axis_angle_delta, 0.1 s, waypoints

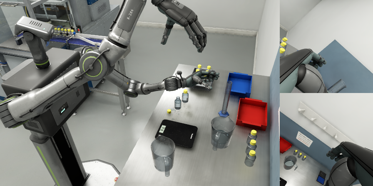R 707 68 682, 0 0 -100, 100 0 0, 114, tips 18 -13 147, 25 124 148, 5 125 149, -15 125 145, -33 123 122. L 790 501 233, 99 -12 -5, -13 -99 -6, 114, tips 18 11 147, 25 -122 149, 5 -123 149, -15 -124 145, -33 -121 124. Camera 896 -684 1073, -35 70 -62, 92 39 -8

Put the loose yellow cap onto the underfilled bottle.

right position: 0.0 -0.1 0.0; rotation: 0.70 -0.72 0.03 0.1
left position: 0.2 -0.1 -2.2; rotation: 0.44 0.87 -0.24 17.0; gripper: 11.0; thumb: 0.0 -0.6 0.2; index: 0.0 0.4 0.1; middle: 0.0 0.2 0.0; ring: 0.0 0.4 -0.1; little: 0.0 0.2 0.1
